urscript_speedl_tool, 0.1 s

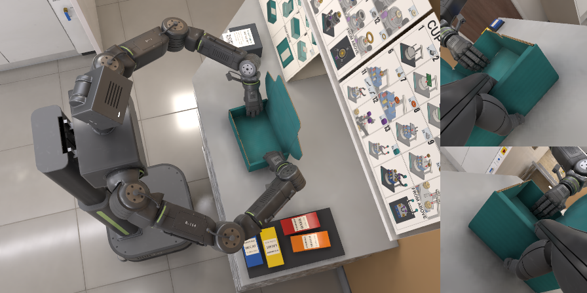R 164 1516 492, -4 99 9, -39 -10 91, 4, tips 13 36 103, 18 54 106, 3 53 106, -12 50 102, -25 49 92. L 95 1518 711, 0 100 0, -15 0 99, 3, tips 13 -32 104, 18 -48 105, 4 -47 105, -10 -44 102, -23 -44 91. Base. Camera 1534, -1 94 35, 100 1 0

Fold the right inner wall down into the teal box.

speedl(in_tool([0.000, 0.000, 0.000, 0.00, 0.00, 0.00]), a=5) # right
rq_move(255) # right
set_thumb([0.000, 0.000, 0.000]) # right
set_index([0.000, 0.000, 0.000]) # right
set_middle([0.000, 0.000, 0.000]) # right
set_ring([-0.003, -0.009, -0.001]) # right
set_little([0.000, 0.000, 0.000]) # right
speedl(in_tool([0.000, 0.000, 0.000, 0.00, 0.00, 0.00]), a=5) # left
rq_move(255) # left
set_thumb([0.000, 0.000, 0.000]) # left
set_index([0.000, 0.000, 0.000]) # left
set_middle([0.000, 0.000, 0.000]) # left
set_ring([0.000, 0.000, 0.000]) # left
set_little([0.000, 0.000, 0.000]) # left
set_base([0.000, 0.000, 0.00])
